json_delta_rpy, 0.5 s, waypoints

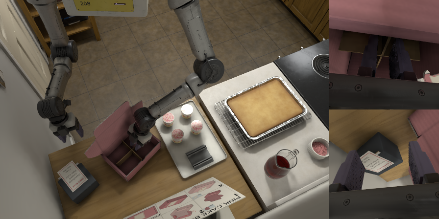R 433 -159 161, 23 23 -95, -27 95 17, 66. L 426 97 56, 27 -25 -93, 67 74 0, 20. Base. Camera 888 240 1242, -48 -2 -88, -3 100 0

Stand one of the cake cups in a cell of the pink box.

{"right": {"position": {"x": 0.5, "y": 0.5, "z": 0.2}}, "left": {"position": {"x": -8.2, "y": 31.4, "z": 58.9}, "rotation": {"roll": 0.9, "pitch": -0.1, "yaw": -14.9}}, "base": {"forward": -0.2, "left": -0.2, "turn_left": 0.0}}
